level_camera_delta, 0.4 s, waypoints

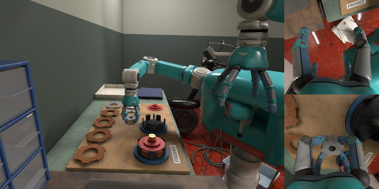R -48 370 759, 0 100 0, 70 0 -72, 50, tips 0 -30 122, 26 0 122, 0 34 123, -27 0 123. L 250 131 399, 0 100 0, -49 0 87, 126, tips 0 73 123, 73 0 123, 0 -73 123, -73 0 123. Base. Camera 1223, 1 31 95, 100 -2 0

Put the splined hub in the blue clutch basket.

R562458524500479500485t500531483i459500469m500454470r543500468 L500500500
